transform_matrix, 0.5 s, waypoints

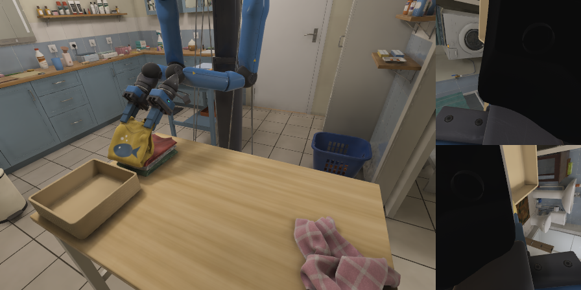R 540 -110 965, 80 0 -59, 59 -1 80, 7. L 539 6 964, 80 0 -59, -59 0 -80, 8. Base. Camera 1008 532 1284, -74 -41 -53, -46 89 -5
right matrix: 0.009 0.595 0.804 0.540 1.000 -0.014 -0.001 -0.110 0.011 0.804 -0.595 0.965; gripper: 0.007
left matrix: 0.002 -0.594 0.805 0.539 -1.000 -0.002 0.001 0.006 0.001 -0.805 -0.594 0.964; gripper: 0.008
base: 0.000 0.000 0.000

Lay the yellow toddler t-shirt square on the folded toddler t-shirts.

right matrix: 0.008 0.466 0.885 0.494 1.000 -0.018 0.001 -0.110 0.017 0.885 -0.466 0.918; gripper: 0.004
left matrix: -0.003 -0.466 0.885 0.493 -1.000 0.005 -0.001 0.006 -0.004 -0.885 -0.466 0.917; gripper: 0.004
